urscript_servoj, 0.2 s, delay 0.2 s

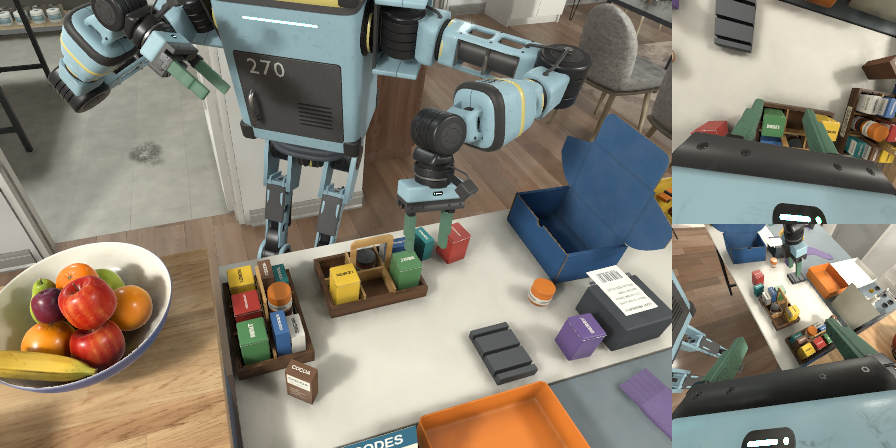R joints 73 35 -35 129 -86 78 -29, 349 -40 394, 8 81 -59, 91 18 38, 110. L joints 92 78 -86 122 -111 78 78, 418 397 189, 30 9 -95, 51 -86 8, 56. Torso joints 500. Base. Camera 1040 401 786, -71 -20 -68, -29 96 1
servoj([1.2684, 0.6183, -0.6176, 2.2515, -1.5044, 1.3660, -0.5021]) # right
rq_move(0) # right
servoj([1.6110, 1.3529, -1.5005, 2.1341, -1.9349, 1.3692, 1.3661]) # left
rq_move(125) # left
set_torso([0.500])
set_base([0.000, 0.000, 0.0000])

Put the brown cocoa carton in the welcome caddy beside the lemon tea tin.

servoj([1.2658, 0.6210, -0.6149, 2.2502, -1.5012, 1.3654, -0.5065]) # right
servoj([1.6118, 1.3488, -1.5005, 2.1340, -1.9356, 1.3727, 1.3689]) # left
set_base([0.037, -0.056, -0.0971])
